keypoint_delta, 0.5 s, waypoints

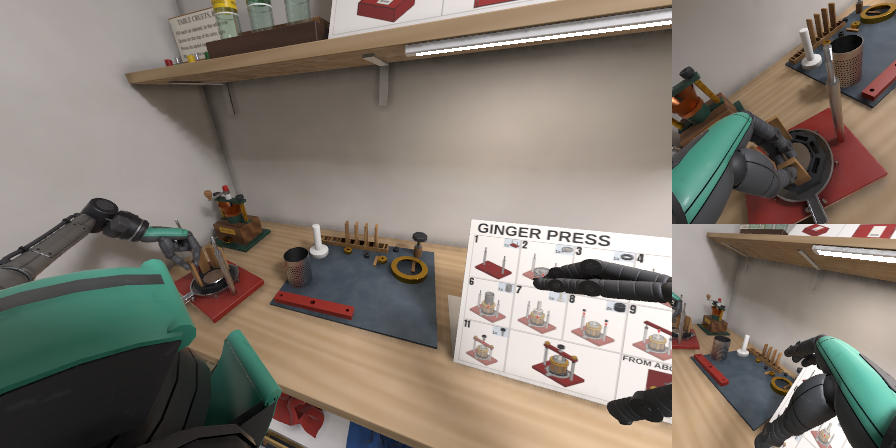R 237 232 141, -48 77 43, -12 -54 83, 96, tips 15 -12 123, 21 106 124, 4 106 125, -13 107 122, -28 104 102. L -434 379 492, 20 97 -13, -60 1 -80, 3, tips 15 -36 124, 24 -55 125, 6 -54 125, -10 -43 56, -22 -42 51. Base. Head 46 26. Camera 504, -3 49 87, 100 7 0

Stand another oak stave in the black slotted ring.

R500500500 L500504500497499496503499503t500502500i500499500m500498500r500501500l500500500 E499500
